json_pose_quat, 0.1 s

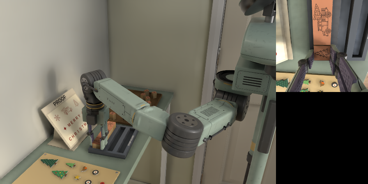R 656 244 40, 0 0 -100, -99 -17 0, 35. Base. Camera 170 936 633, 38 -82 -42, -91 -42 0
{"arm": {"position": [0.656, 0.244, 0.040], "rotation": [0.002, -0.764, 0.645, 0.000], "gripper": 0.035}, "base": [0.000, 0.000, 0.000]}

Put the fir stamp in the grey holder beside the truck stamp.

{"arm": {"position": [0.657, 0.244, 0.040], "gripper": 0.050}}
